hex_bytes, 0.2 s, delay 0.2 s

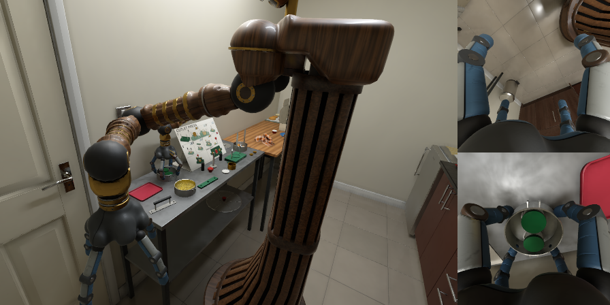R -341 690 1241, 0 100 0, -100 0 7, 114, tips 0 -67 179, 67 0 179, 0 67 179, -67 0 179. L -228 491 408, 0 100 0, 32 0 95, 195, tips 0 110 179, 110 0 179, 0 -110 179, -110 0 179. Base. Camera 731, 3 40 92, 100 -6 0

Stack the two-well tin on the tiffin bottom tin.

8077FB7298008008007E2800800800800800800800800800800800800800800800800800800000800800800800800800800800800800800800800800800
